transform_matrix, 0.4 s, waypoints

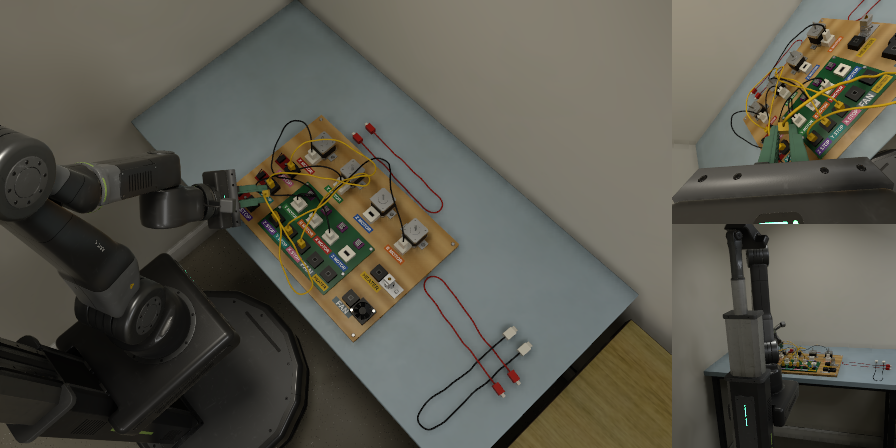R 392 28 156, 74 -14 -66, -55 -69 -47, 13. Base. Camera 230 -498 1237, 20 32 -93, 74 -67 -7
matrix: 0.389 -0.547 0.741 0.392 -0.706 -0.694 -0.141 0.028 0.592 -0.469 -0.656 0.156; gripper: 0.013
base: 0.000 0.000 0.000

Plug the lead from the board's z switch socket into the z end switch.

matrix: 0.638 -0.241 0.731 0.381 -0.316 -0.948 -0.037 0.072 0.702 -0.207 -0.681 0.114; gripper: 0.000
